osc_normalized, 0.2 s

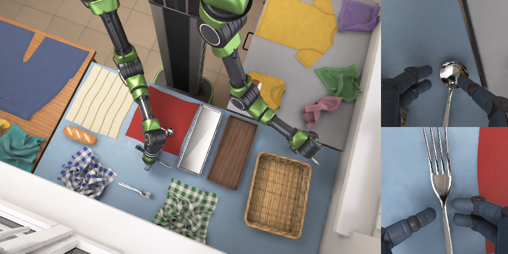R 520 94 7, 1 0 -100, -99 10 -1, 20, tips 0 -19 129, 12 18 130, -12 18 130. L 194 751 33, 0 0 -100, -90 44 0, 36, tips 0 27 145, 12 -26 147, -12 -26 147. Base. Camera 583 305 1268, -22 -8 -97, -36 93 1

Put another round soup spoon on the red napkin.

[-0.005, -0.003, -0.004, 0.000, 0.000, 0.000, 0.68, 0.000, 0.000, 0.000, 0.000, 0.000, 0.000, 0.000, 0.000, 0.000, 0.002, 0.001, -0.004, 0.000, 0.000, 0.000, 0.43, 0.000, 0.000, 0.000, 0.000, 0.000, 0.000, 0.000, 0.000, 0.000, 0.000, 0.000, 0.000]
